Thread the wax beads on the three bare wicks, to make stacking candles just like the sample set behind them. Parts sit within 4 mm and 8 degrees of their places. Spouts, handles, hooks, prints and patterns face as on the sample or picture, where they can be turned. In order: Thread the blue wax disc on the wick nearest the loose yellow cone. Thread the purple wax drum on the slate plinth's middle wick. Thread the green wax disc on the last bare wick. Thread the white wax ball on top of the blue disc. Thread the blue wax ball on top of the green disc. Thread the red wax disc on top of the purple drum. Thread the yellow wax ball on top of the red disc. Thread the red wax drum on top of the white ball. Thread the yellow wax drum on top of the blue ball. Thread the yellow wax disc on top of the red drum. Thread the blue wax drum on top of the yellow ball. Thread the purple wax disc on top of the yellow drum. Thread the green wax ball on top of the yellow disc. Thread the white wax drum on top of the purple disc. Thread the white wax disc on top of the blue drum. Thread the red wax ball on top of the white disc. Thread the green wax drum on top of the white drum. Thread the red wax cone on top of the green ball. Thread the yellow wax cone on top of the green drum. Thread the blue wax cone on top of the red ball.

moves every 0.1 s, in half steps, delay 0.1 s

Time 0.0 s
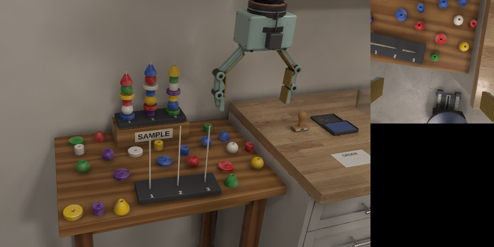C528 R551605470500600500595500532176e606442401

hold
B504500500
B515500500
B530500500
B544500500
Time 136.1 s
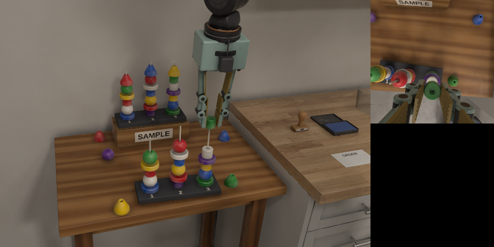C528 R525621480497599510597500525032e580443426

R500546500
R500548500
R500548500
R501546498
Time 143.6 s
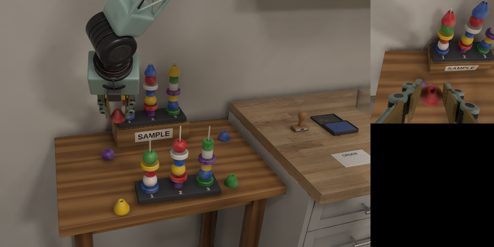C528 R462623489489580559599501517042e544464408

R582490428498490496500
R582494431498494496500
R569500442496498495500
R550504455496500495500
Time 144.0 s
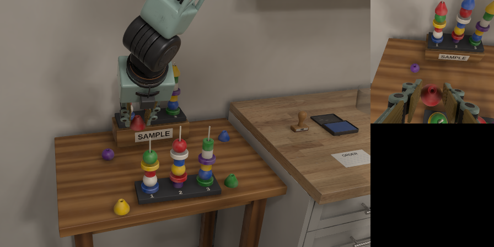C528 R479620473484580558597502525042e552452401

R528506476
R510504493
hold
hold
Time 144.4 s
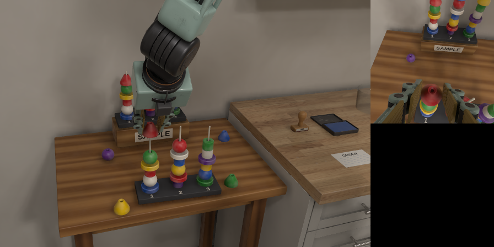C528 R484621468485581557597500525042e553451399

hold
hold
R500506500
R500514500
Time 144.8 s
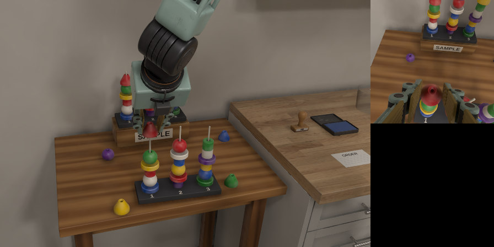C528 R484621469486581557597500525042e553452399

R500522500
R500524500
R500530500
R500536500
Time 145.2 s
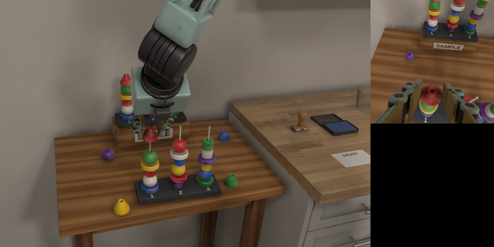C528 R484626469486581557597500525042e550455400

R499540502
R500536500
R500526500
R500518500499500502511
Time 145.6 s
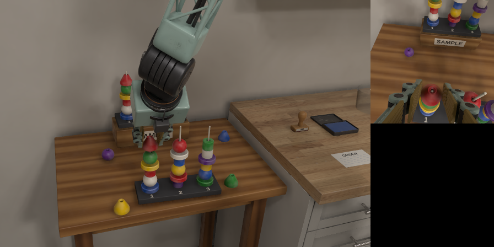C528 R484634469486581557597499525042e545460402

hold
R500502500500500500500
R500500500
hold
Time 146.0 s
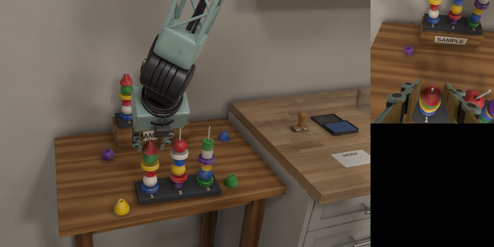C528 R484635469486581557597500525053e544461402

hold
hold
hold
R504506478496502499500
R507514456490506500500
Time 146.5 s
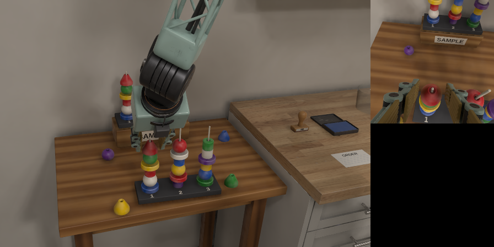C528 R484636467486582556597500524053e544460402

R505520445483510500500
R500526446475512497503
R488530455472514497500
R479532460472512497500
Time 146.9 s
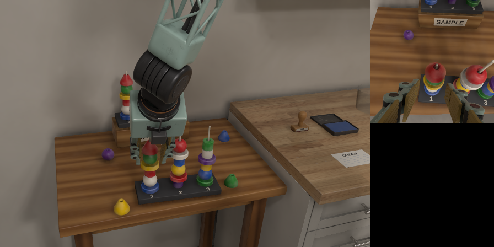C528 R484640456491589545599502515056e543461400

R475534470474512498500
R472534477474512498500
R469534485474512498500
R467536491474510501500
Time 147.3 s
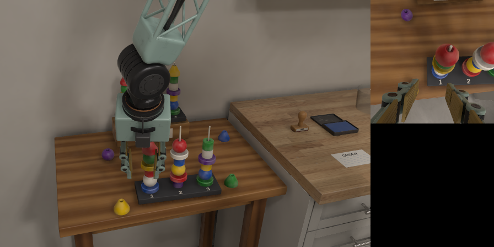C528 R479647451497595530600501506056e540466404

R465540494474512501500
R464542499473512500500
R462548502470514501500
R462552505469514502500
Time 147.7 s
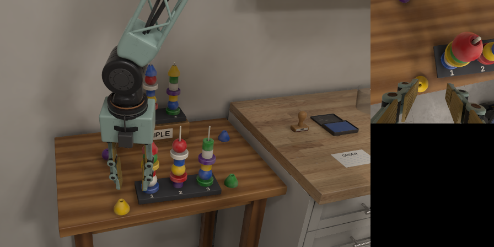C528 R471656450500599513600500496056e535476412

R466550505476510502500
R472544504483506503500
R483528503
hold
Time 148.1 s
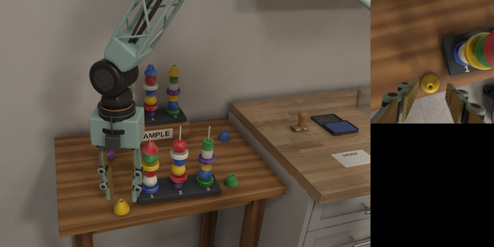C528 R465665451501600500600499490056e530487420

hold
hold
R500530500
R498554499
